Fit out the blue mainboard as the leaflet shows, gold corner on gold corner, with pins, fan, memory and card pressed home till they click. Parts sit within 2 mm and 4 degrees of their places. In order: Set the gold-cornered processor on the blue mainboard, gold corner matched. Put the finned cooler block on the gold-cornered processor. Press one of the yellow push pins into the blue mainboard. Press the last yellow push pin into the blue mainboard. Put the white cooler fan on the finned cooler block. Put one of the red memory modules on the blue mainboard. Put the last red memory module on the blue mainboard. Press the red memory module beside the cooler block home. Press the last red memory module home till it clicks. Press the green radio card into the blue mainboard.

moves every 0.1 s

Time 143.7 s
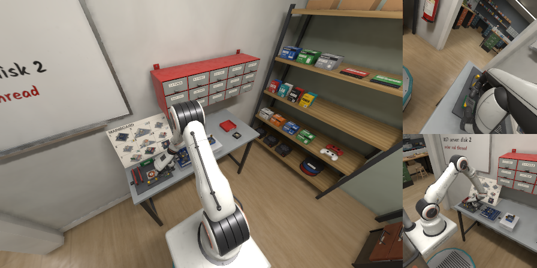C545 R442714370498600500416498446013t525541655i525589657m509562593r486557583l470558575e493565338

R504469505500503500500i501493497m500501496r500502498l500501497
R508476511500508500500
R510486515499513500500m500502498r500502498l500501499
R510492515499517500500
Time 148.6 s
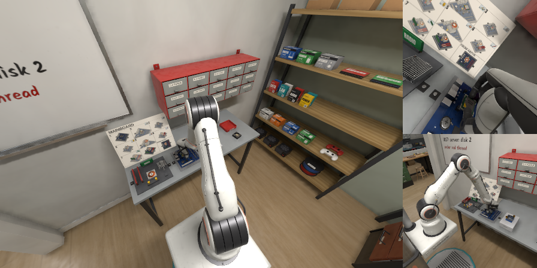C544 R468715415499600501446499584017t524539655i524592657m509563592r486559582l469558574e504562339

Rt500501500m500498512r500498509l501497508
Rm500500509r500499506l500500505
Rm500501506l501499503
Rr500500503l501500502
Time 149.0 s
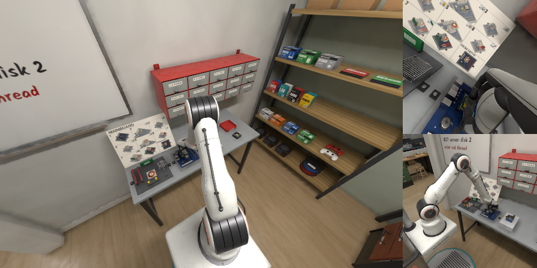C544 R468715415499600501446499584017t524539655i524594657m509562603r486557589l469556580e504562339

Rm500500502r500500503l501500502
Rm500500502r500500503l500500502
R501490500t499495500i499505500r500500503l500500503
R501475500t498490505i498511505
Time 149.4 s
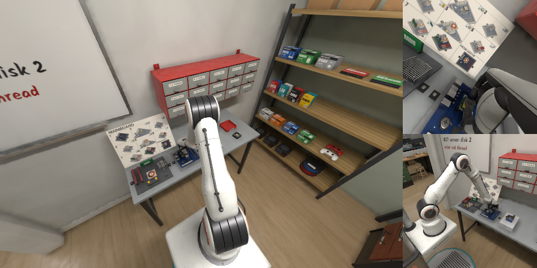C545 R468712415499600501446499584020t524537655i524596657m509562605r486557593l469556583e505561339

R496466496499500502500t494488510i498509508
R487468489497500505500i498508509l501499501
R478478483494500508500t497497504i499504505
R472491479492499512500t500499501
